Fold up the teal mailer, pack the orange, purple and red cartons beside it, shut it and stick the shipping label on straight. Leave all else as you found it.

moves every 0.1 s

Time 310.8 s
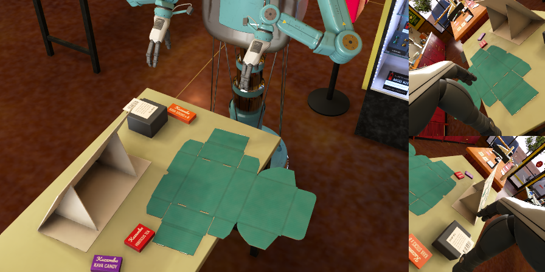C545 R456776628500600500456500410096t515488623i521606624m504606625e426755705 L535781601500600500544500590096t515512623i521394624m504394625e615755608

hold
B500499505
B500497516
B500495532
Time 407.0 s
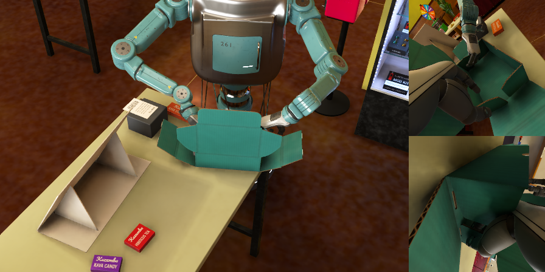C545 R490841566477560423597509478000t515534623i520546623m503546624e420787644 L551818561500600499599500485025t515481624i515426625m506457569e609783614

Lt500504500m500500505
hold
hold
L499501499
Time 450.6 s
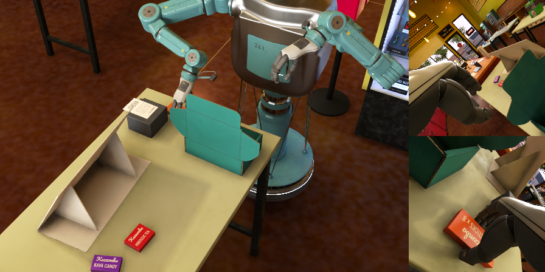C545 R472844626491599506446500416056t515510624i521581625m504581626e442782699 L555748559469593478575538554040t515480624i521426625m504425625e644759580

Rt500504500i500495500m500495500
Rt500504500i500495500m500495500
Rt500504500i500495500m500495500
Rt500502500i500499500m500499500
Rt500506499i500498499m500499499
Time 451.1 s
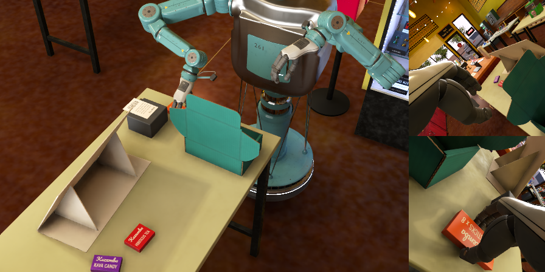C545 R472844626491599506446500416050t515512625i521577626m504577626e442782699 L555748559469593478575538554040t515480624i521426625m504425625e644759580

Rt500511499i500495499m500498499
Rt500511499i500494499m500497499
Rt500511499i500493499m500495499
Ri500492499
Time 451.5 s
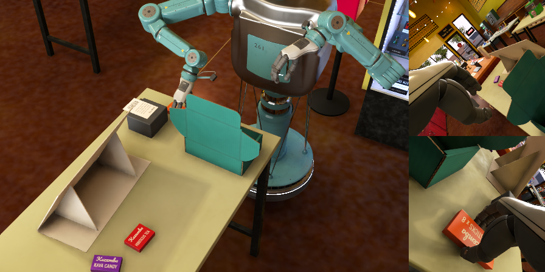C545 R472844626491599506446500416048t515514624i521577625m504577625e442782699 L555748559469593478575538554040t515480624i521426625m504425625e644759580

hold
Rt501511499m500495499
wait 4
R504478496500496500500
R509457491500492500500
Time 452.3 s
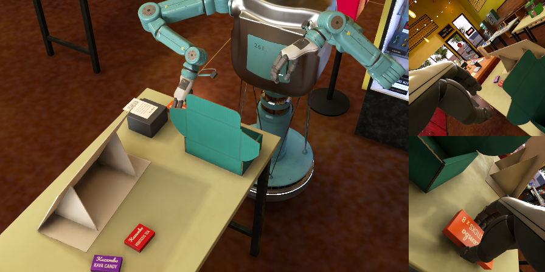C545 R473838625491599505449500414048t515514624i521576625m504577625e442781699 L555748559470593478575537554040t515480624i521426625m504425625e644759580

R515450484500490500500 L501499500
R522456477500489500500e502479474
R526463471500490500500
R530468467500490500500
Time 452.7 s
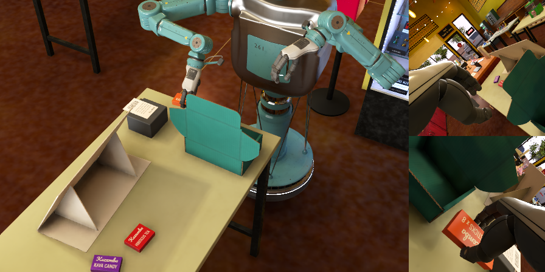C545 R483820615490599504463500407048t515514624i521576625m504577625e443772689 L555748559470593478575537554040t515480624i521426625m504425625e644759579

R533474464500490500500
R534480463500490500500
R535486461500490500500e521492459
R536492460500489500500e524493460
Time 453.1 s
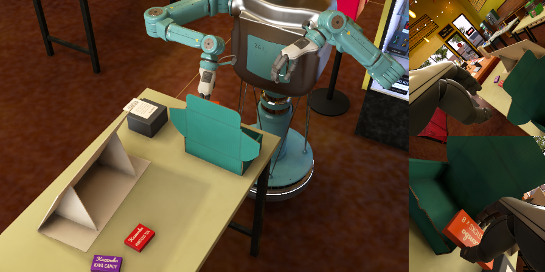C545 R497813599490599503477501403048t515514624i521576625m504577625e450769671 L555748559470593478575537554040t515480624i521426625m504425625e644759580

R535501459499489500500e526499463
R533510459499490499500e527506467
R528523463499490499500e526513473
R523534468499490500500e523520479
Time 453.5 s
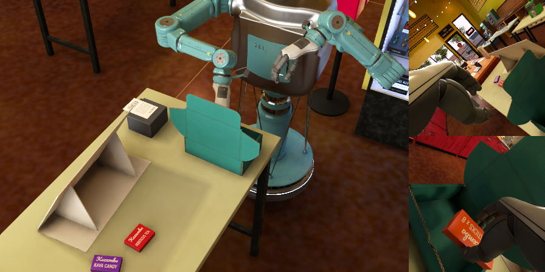C545 R511819582490599501492501400048t515514624i521576625m504577625e462770657 L555748559470593478575538554040t515480624i521426625m504425625e644759580

R515544475499490500500e517524487
R508548481499490500500e511525494
R502543489499492500500
R500533495499494500500 L500500501
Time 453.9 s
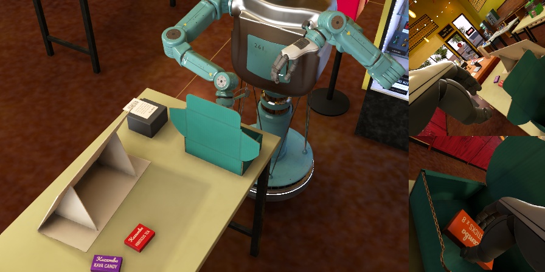C545 R514836575489599500505500400048t515514624i521576625m504577625e468780653 L555748559470593478575537554040t515480624i521426625m504425625e644759580

R499521498
R499514500500499500500
R499510500
R499508500
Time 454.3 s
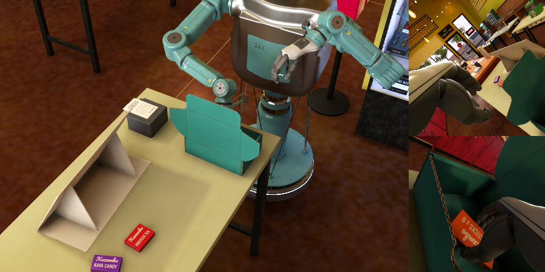C545 R514842575489599499507500400048t515514624i521576625m504577625e468784654 L555748559469593478575538554040t515480624i521426625m504425625e644759580

R500504500
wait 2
R500501500t501508499i500495499m500497499
Rt500503500i500498500m500499500
R500500500t500499500i500501500m500501500
Rt500499500i500502500m500502500
Rt500498500i500502500m500502500
Rt500498500i500502500m500502500
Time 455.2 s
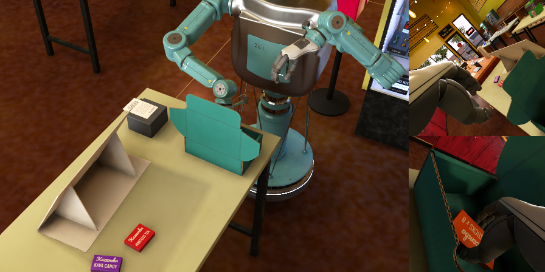C545 R514843575489599499507500400053t515511624i521579625m504579625e469785654 L555748559470593478575537554040t515480624i521426625m504425625e644759580

Rt500495500i500506500m500506500
Rt500493500i500509500m500509500
Rt500495500i500508500
hold
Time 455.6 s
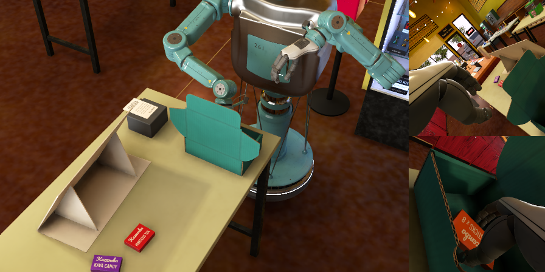C545 R514843575489599499507500400068t515505624i521588625m504588625e468785654 L555748559469593478575538554040t515480624i521426625m504425625e644759580

hold
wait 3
R500498500
R500488500
R499476501
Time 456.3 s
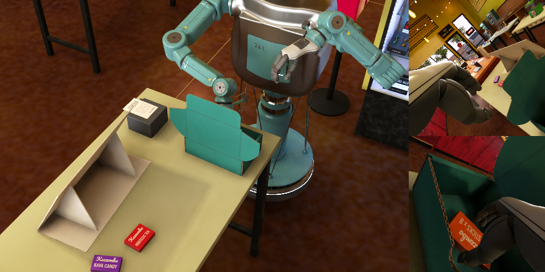C545 R514840575489599499507500400068t515505624i521588625m504588625e468784654 L555748559469593478575537554040t515480624i521426625m504425625e644759580

R496463503498500499500e490479503
R493454506496501498500
R488451510495502498500
R485453513495502499500
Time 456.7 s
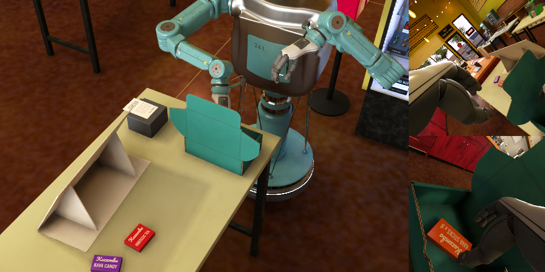C545 R511823577491599494505495400068t515505624i521588625m504588625e462775657 L555748559469593478575538554040t515480624i521426625m504425625e644759580

R481454514495502499500
R479455515495502498500e479478523
R477456517495502498500
R477457518495502498500
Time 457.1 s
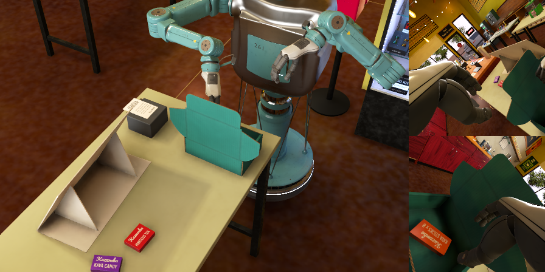C545 R501802584494599485502486401068t515505624i521588625m504588625e454767666 L555748559469593478575538554040t515480624i521426625m504425625e644759580

R476458518495502499500
R475459518495502499500
R475459519495501499500
R475459519495501498500e488485530
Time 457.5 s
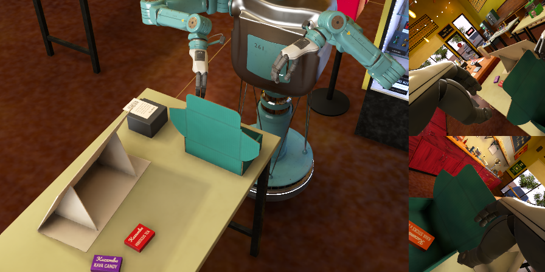C545 R491784592495597478499478403068t515505624i521588625m504588625e447761678 L555748559469593478575538554040t515480624i521426625m504425625e644759580

R475459519495502498500e489485531
R475459519495502499500
R475459519495502499500
R475458519494502499500
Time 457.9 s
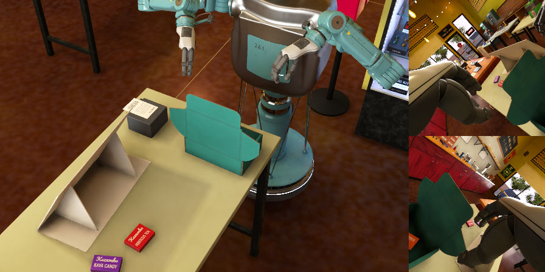C545 R480766600496595470496470405068t515505624i521588625m504588625e443755691 L555748559469593478575538554040t515480624i521426625m504425625e644759580

R476458518494502499500
R478459516495502499500
R484465512496501499500
R491473507497501499500
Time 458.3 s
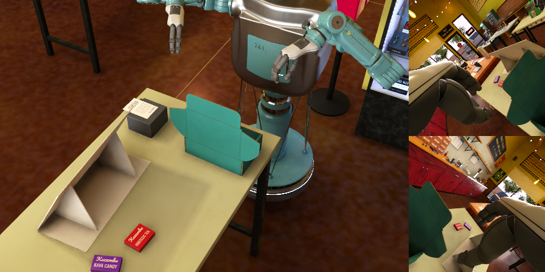C545 R472750606497593463494463407068t515505624i521588625m504588625e442752699 L555748559469593478575538554040t515480624i521426625m504425625e644759580

R496485503
hold
hold
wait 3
R500501499
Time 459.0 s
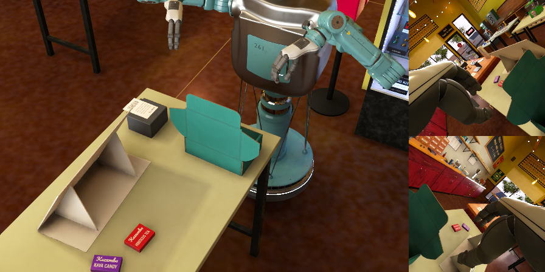C545 R472748606497593463493463407068t515505624i521588625m504588625e442751699 L555748559469593478575538554040t515480624i521426625m504425625e644759580

hold
hold
hold
B500502498
B500507494
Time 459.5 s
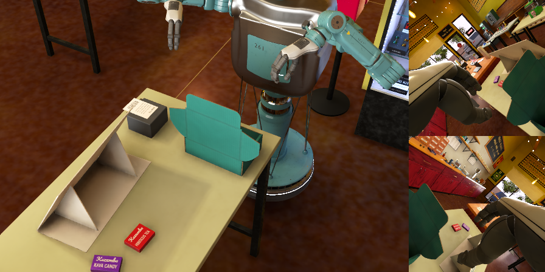C545 R472748606497593463492463408068t515505624i521588625m504588625e442751699 L555748559469593478575537554040t515480624i521426625m504425625e644759579

R501500500 B501515487
B501523480
B502530474
B502536468
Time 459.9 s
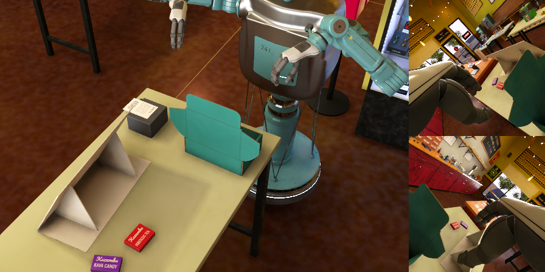C545 R475748607495593463486463408068t515505624i521588625m504588625e450751702 L555748555468593480579537549040t515480624i521426625m504425625e645759571

B503543462
B504549457
B504554453
B505559449
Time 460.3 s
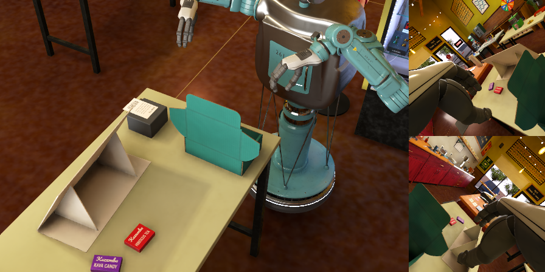C545 R482748609490593464474463411068t515505624i521588625m504588625e469751706 L553748547466593485585537538040t515480624i521426625m504425625e645759551

B505563445
B506566442
B506568440
B507569439
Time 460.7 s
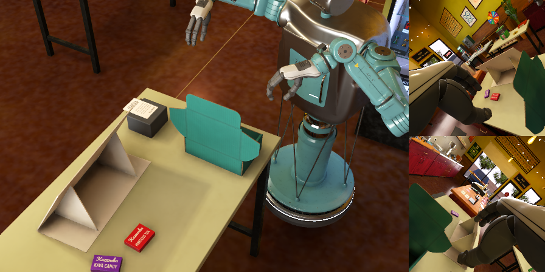C545 R491748611483593466458463417068t515505624i521588625m504588625e495751708 L550748536464593491590537522040t515480624i521426625m504425625e641759525

B507570438
B507570438
B506568440
B506566442
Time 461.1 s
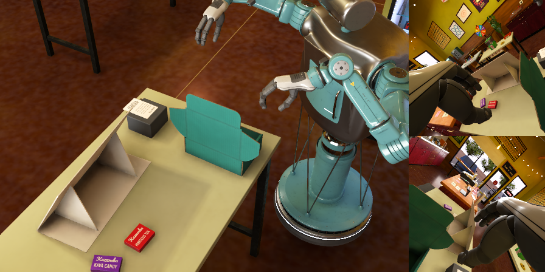C545 R499748610478593470445463425068t515505624i521588625m504588625e523751705 L545748527463593498593537507040t515480624i521426625m504425625e631759497

B505564444
B505561446
B505556450
B504551455
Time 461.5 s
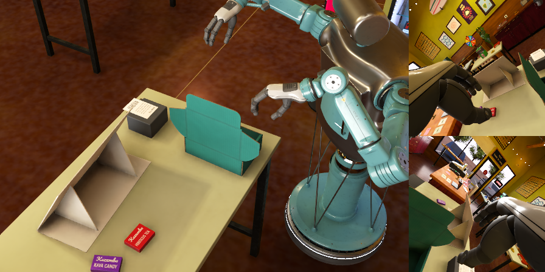C545 R508748608473593474433463436068t515505624i521588625m504588625e546751699 L538748518463593504592537490040t515480624i521426625m504425625e619759476

B503545460
B503539465
B502533471
B501526478
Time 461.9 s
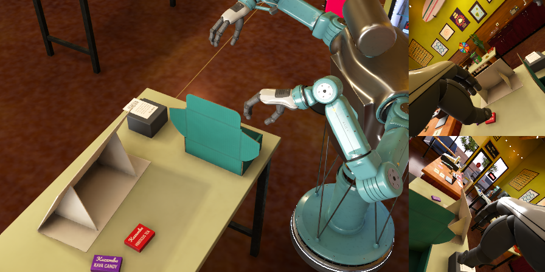C545 R513748607471593477426463444068t515505624i521588625m504588625e561751692 L533748514463593508591537480040t515480624i521426625m504425625e609759462

B501518484
B501510491
hold
B500504498
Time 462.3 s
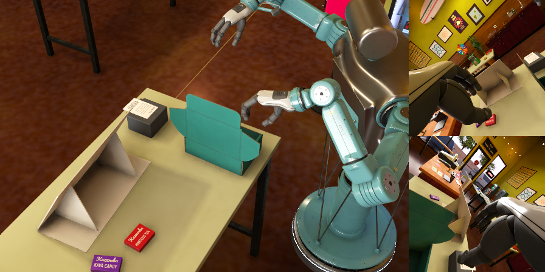C545 R514748606470593478425463445068t515505624i521588625m504588625e565751690 L532748513464593509590537478040t515480624i521426625m504425625e606759459

B501508495
B503514491
B504520488
B505526485
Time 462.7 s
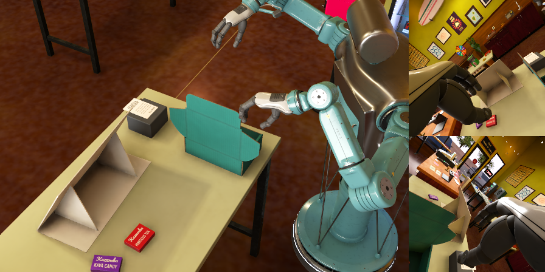C545 R514748604469593479423463448068t515505624i521588625m504588625e568751686 L530748510464593510589537475040t515480624i521426625m504425625e603759454

B506531482
B507535478
B507539475
B508543473
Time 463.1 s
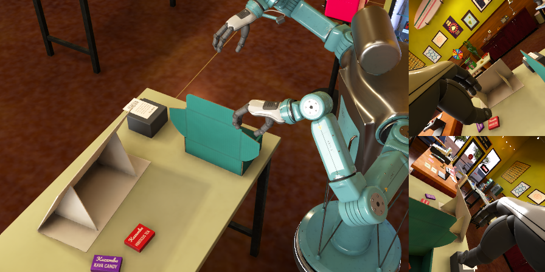C545 R516748597468593481420463453068t515505624i521588625m504588625e574751676 L525748502465593512587537469040t515480624i521426625m504425625e594759442

B510548471
B511552469
B512555466
B512558464
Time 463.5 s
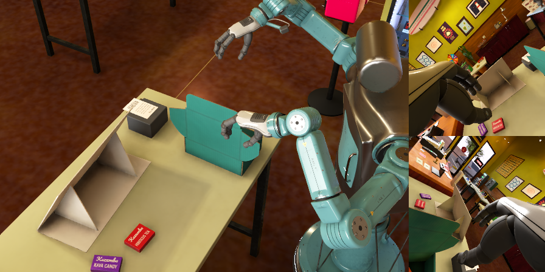C545 R517748588466593484416463460068t515505624i521588625m504588625e583751661 L518748493466593515585537462040t515480624i521426625m504425625e580759426

B513561462
B514564461
B514566459
B514568458
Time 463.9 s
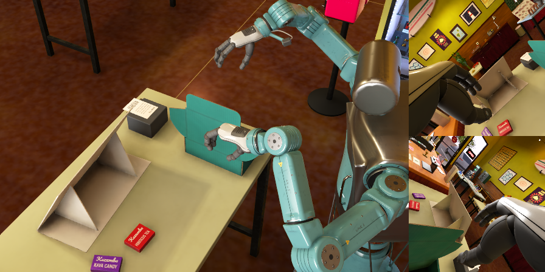C545 R517748575465593488412463472068t515505624i521588625m504588625e591751640 L505748480468593520579537451040t515480624i521426625m504425625e560759408

B515569457
B516570457
B516571456
B516572456
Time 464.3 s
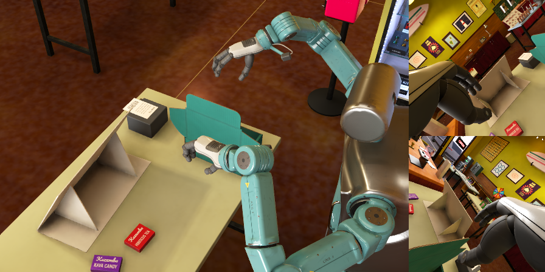C545 R515748561463593493409463484068t515505624i521588625m504588625e597751616 L490748469471593524571537441040t515480624i521426625m504425625e535759390

B515571456
B515570456
B515569457
B515569458
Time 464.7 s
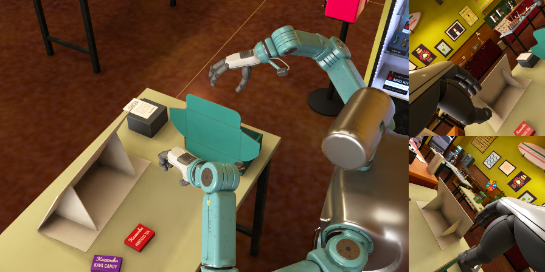C545 R511748549463593498407463496068t515505624i521588625m504588625e600751592 L475748461475593528563537432040t515480624i521426625m504425625e508759376

B514567459
B514564460
B513562462
B513559464
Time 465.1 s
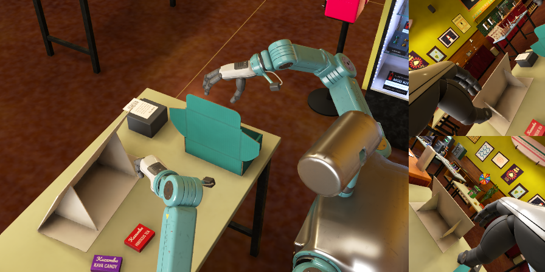C545 R506748537463593503408463508068t515505624i521588625m504588625e600751569 L459748455478593531554537424040t515480624i521426625m504425625e482759366

B512556466
B511552468
B510548470
B509544472
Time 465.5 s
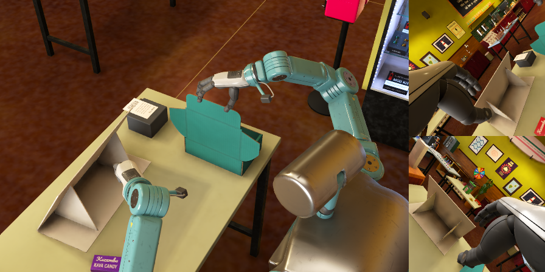C545 R502748529463593506409463517068t515505624i521588625m504588625e598751551 L447748451481593533546537420040t515480624i521426625m504425625e460759361

B508540475
B507536478
B506531481
B505526484
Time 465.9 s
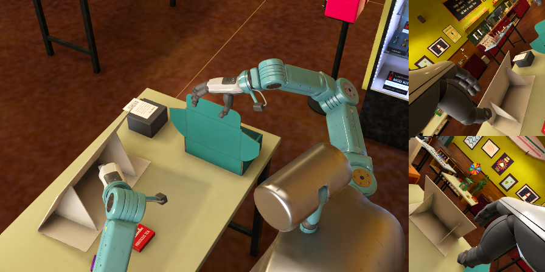C545 R498748524464593509410463523068t515505624i521588625m504588625e595751538 L438748449484593534541537417040t515480624i521426625m504425625e445759359

B504521487
B502516491
B501510494
hold
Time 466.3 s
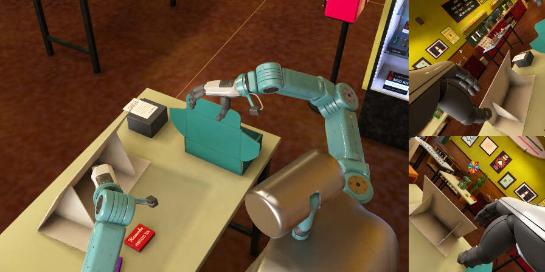C545 R496748521464593510411463525068t515505624i521588625m504588625e594751533 L435748449485593534539538416040t515480624i521426625m504425625e438759358

hold
R489517492499502498500i500501500m500501500 L495522503497504499500t500502500i501499500m500499500
R476534482499504496500t500494500i500507500m500507500 L489545505495508498500t500507500i501493500m500493500
R468543477499504495500t500488500i500509501m500512500 L485557506494510497500t500513500i500488500m500488500
